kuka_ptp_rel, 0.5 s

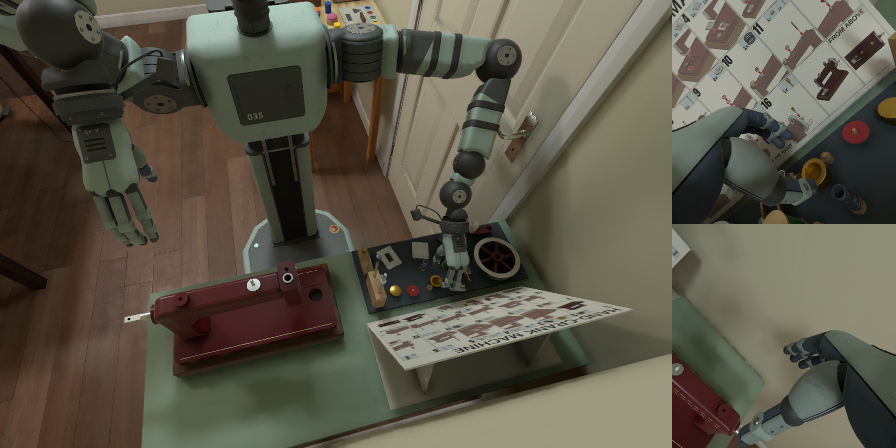R joints 161 38 65 111 78 -23 -21, 437 -184 479, 0 0 -100, 100 0 0, 81, tips 13 -10 103, 18 89 104, 3 90 105, -11 90 102. L joints 100 76 41 112 4 22 -71, 476 328 64, 14 -18 -97, -99 0 -15, 47, tips 13 -10 104, 20 -69 106, 5 -69 105, -8 -34 55. Torso joints 783. Base. Camera 750 -7 849, -52 13 -85, 24 97 0

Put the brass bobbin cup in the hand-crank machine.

R: PTP_REL {A1 0.08, A2 0.06, A3 0.04, A4 0.11, A5 0.04, A6 -0.02, A7 0.06}
L: PTP_REL {A1 -6.18, A2 -4.56, A3 -1.87, A4 -3.39, A5 -7.97, A6 1.99, A7 -0.06}
